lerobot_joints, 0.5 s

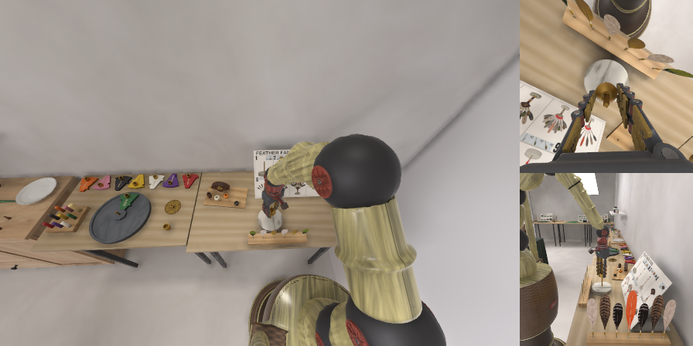R joints -27 8 34 106 0 32 -18, 448 218 135, -1 0 -100, -71 71 0, 44. Torso joints 253. Base. Camera 50 207 937, 61 11 -79, 17 -98 0
{"j1.pos": -27.5, "j2.pos": 8.4, "j3.pos": 33.9, "j4.pos": 105.7, "j5.pos": -0.1, "j6.pos": 32.1, "j7.pos": -17.5, "grip.pos": 33, "t1.pos": 253.0, "forward.pos": 0.0, "left.pos": 0.0, "turn_left.pos": 0.0}

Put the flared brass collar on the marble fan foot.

{"j1.pos": -27.5, "j2.pos": 14.7, "j3.pos": 38.1, "j4.pos": 103.2, "j5.pos": -0.1, "j6.pos": 23.8, "j7.pos": -17.5, "grip.pos": 26, "t1.pos": 253.0, "forward.pos": 0.0, "left.pos": 0.0, "turn_left.pos": 0.0}
